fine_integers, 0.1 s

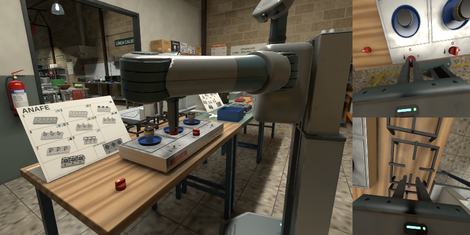R 727 -250 112, 1 0 -100, 98 -22 1, 31. L 434 225 157, 0 0 -100, -26 -97 0, 11. Base. Camera 166 920 375, 34 -91 -23, -94 -34 -3
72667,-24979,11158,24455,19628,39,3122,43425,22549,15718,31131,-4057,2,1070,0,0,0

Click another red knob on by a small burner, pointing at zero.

72678,-25010,11138,24460,19629,42,3122,43431,22552,14632,31129,-4059,8,0,-7,7,-3
